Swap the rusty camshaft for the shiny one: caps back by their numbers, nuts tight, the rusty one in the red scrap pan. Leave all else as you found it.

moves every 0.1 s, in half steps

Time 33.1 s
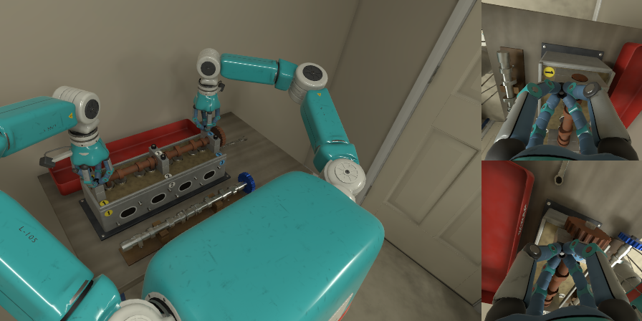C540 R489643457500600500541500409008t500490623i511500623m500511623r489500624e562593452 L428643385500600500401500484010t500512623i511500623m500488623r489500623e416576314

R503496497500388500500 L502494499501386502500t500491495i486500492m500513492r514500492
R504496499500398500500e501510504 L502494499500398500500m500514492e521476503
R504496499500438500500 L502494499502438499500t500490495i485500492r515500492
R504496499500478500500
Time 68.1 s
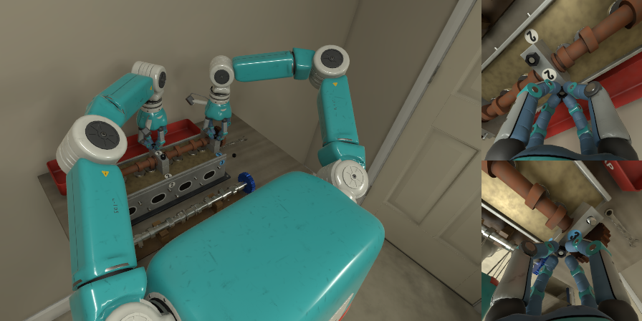C540 R499643447500600500581500559015t500486623i515500623m500515623r485500623e571577445 L455643426500600500434500425010t500512623i511500623m500489623r488500623e446591354

R502500499500494500500t500504500i496500500m500495500r504500500 L502496499500506500500t500502500i502500500m500498500r498500500
R503498497500494500500t500499500i496500500m500495500r504500500 L502496499500508500500t500503500i503500500m500497500r497500500
R503498497502482499500i496500500m500495500r504500500 L502498499500520500500m500497500r497500500
R502498499502466499500i501500500m500499500r503500500 L502498499500536500500
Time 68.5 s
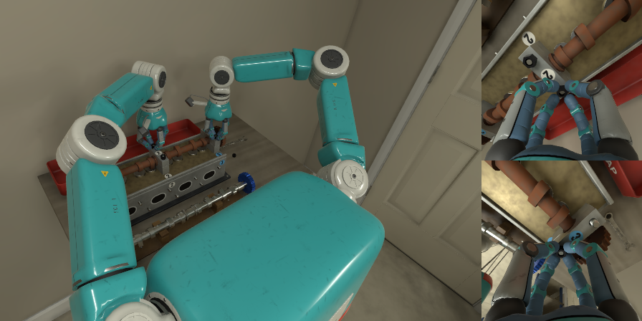C540 R499643447500600500574500568012t500486623i513500624m500511624r488500623e571578445 L455643427500600500426500433016t500515623i514500623m500486623r485500623e446591354

R500498497500438500500t500506498i495500497m500495497r504500498e501506504 L500498497500564500500t500501500i503500500m500497500
R500498497498412501500t500509496i489500494m500489493r510500494 L500496497500590500500t500501500r498500500
R502498499500400500500t500510496i487500493m500486492r512500493 L500496500498602501500t500501500
R502496499500396500500t500507496i489500494m500488493r509500494 L502498499498606501500t500501500
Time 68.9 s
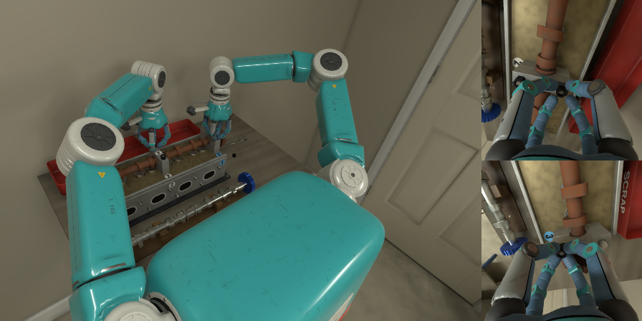C540 R499644447500600500518500598010t500488623i512500623m500511623r490500622e571580447 L455643427500600500400500492019t500516623i516500623m500484623r483500623e445592354

R502496499500396500500t500507497i490500495m500489494r508500496e501514507 L502498499500606500500i501500500
R502496499500396500500r507500496 L500498497500606500500
R502496499500396500500 L502496499500608500500
R502496499500396500500e499514508 L502496499500608500500
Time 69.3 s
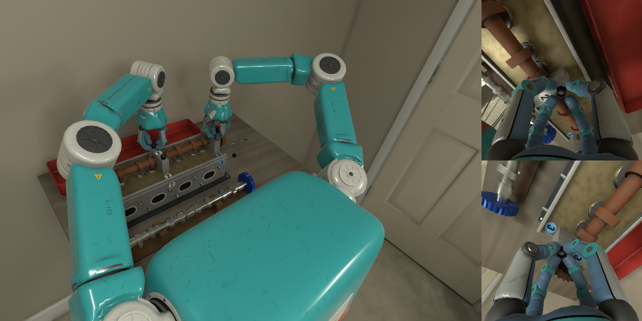C540 R499644447500600500444500583010t500488623i512500623m500511623r490500622e571584449 L455643427501600500425500566020t500517623i517500623m500483623r483500623e444594355

R502496499500396500500 L502498499498606501500
R503496497502394499500 L503498497500606503500
R503496497500394500500e500514506 L503498497500608500500
R503496497500396500500t500508496i489501494m500487493r509501495 L502496499500608500500
